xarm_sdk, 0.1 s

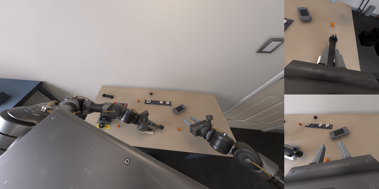R 485 -135 111, 60 56 -57, 69 -73 1, 43. L 370 60 53, 27 -76 -59, -94 -34 0, 20. Head 25 52. Camera 119 32 705, 56 26 -78, 43 -90 0
right.set_servo_cartesian([484.6, -134.7, 110.9, 179.1, -54.9, 44.2])
right.set_gripper_position(331)
left.set_servo_cartesian([369.6, 59.6, 52.7, 179.8, -53.8, -70.2])
left.set_gripper_position(153)
head.move(25.2, 51.5)

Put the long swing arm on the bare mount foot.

right.set_servo_cartesian([484.6, -134.8, 110.9, 179.1, -54.9, 44.2])
left.set_servo_cartesian([369.7, 59.8, 51.8, 179.8, -53.8, -70.2])
left.set_gripper_position(85)
